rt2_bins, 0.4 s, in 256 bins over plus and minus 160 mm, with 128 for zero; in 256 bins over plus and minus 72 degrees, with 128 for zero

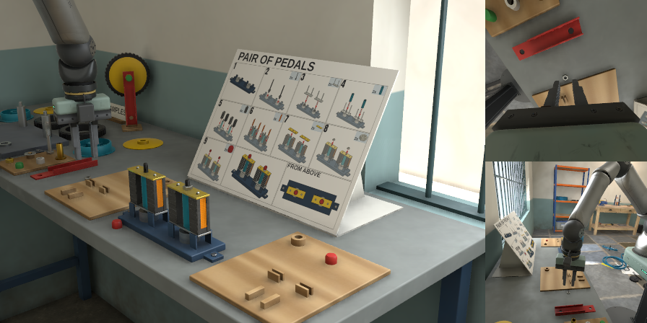R 529 151 821, 0 0 -100, 96 -27 0, 24. Camera -54 -1015 1196, 63 71 -30, 75 -67 -1

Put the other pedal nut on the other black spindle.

0 128 129 123 128 128 129 185
